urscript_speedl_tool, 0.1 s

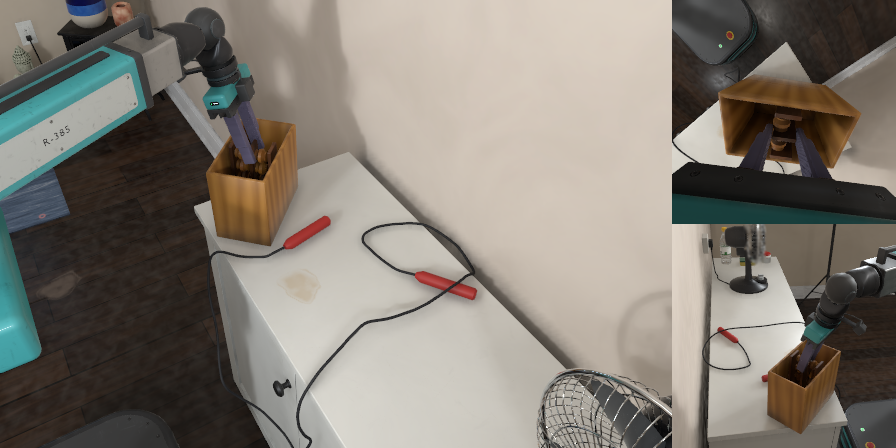R -163 751 1006, 25 97 -6, 24 0 97, 41. Camera 921, 1 69 72, 100 -1 0

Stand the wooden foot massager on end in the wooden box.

speedl(in_tool([0.005, -0.001, 0.008, 0.00, 0.00, 0.00]), a=5)
rq_move(208)
